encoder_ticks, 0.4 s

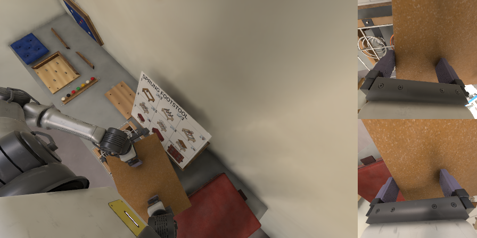R joints -33 8 -54 128 -14 -94 70, 62 17 279, -2 18 -98, 38 91 16, 94. L joints -15 65 -49 138 -154 66 43, 153 257 279, 2 -17 -99, -37 -92 15, 94. Torso joints 663. Base. Camera 201 36 1005, 26 23 -94, 66 -75 0
1673,2136,1433,3503,1884,982,2842,94,1879,2785,1491,3613,297,2796,2543,94,663,0,0,2048

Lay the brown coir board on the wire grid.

1735,2094,1410,3397,1912,1005,2787,94,1783,2846,1518,3550,254,2645,2627,94,663,0,0,2048
